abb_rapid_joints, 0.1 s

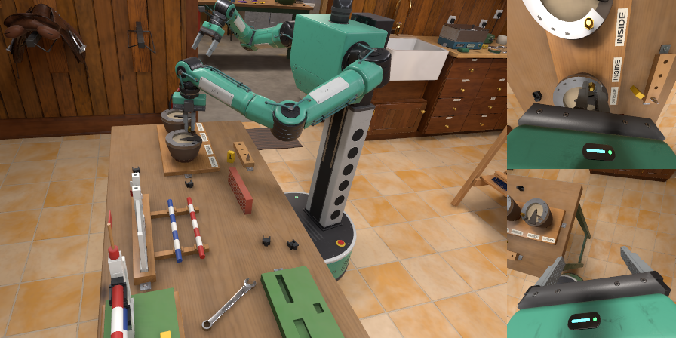R joints -1 71 27 135 -103 90 25, 456 -414 266, 56 12 -82, 20 -98 0, 110. L joints 72 12 -67 76 67 -103 125, 662 17 119, 1 0 -100, -92 39 -1, 12. Torso joints 657. Base. Camera 1030 1105 698, -43 -72 -55, -88 46 9
T_ROB_R: MoveAbsJ [-1.2,71.3,26.8,135.3,-102.6,89.6,25.3], vmax, fine, tool0;
T_ROB_R: g_MoveTo 110.0;
T_ROB_L: MoveAbsJ [71.8,12.2,-66.9,76.3,67.1,-102.8,124.5], vmax, fine, tool0;
T_ROB_L: g_MoveTo 12.1;
Set_torso [657.3];
Set_base [0.0,0.0,0.0];

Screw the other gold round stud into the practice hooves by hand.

T_ROB_R: MoveAbsJ [-1.2,71.3,26.8,135.3,-102.5,89.6,25.4], vmax, fine, tool0;
T_ROB_L: MoveAbsJ [73.0,12.8,-68.9,76.4,69.2,-101.5,98.0], vmax, fine, tool0;
T_ROB_L: g_MoveTo 0.0;
Set_base [-0.1,0.1,0.0];
